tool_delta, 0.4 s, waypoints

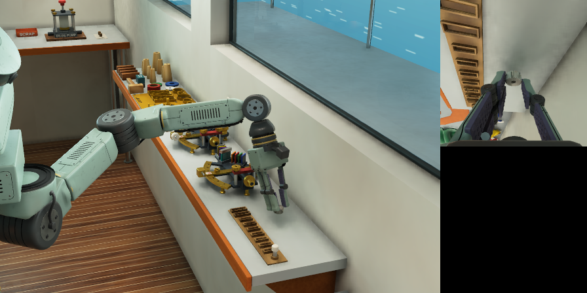R 153 720 1365, 23 92 -33, 86 -4 51, 25. Base. Camera 776, 0 38 92, 100 -1 0

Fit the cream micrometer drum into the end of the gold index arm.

R584467461472565502494 B500500500
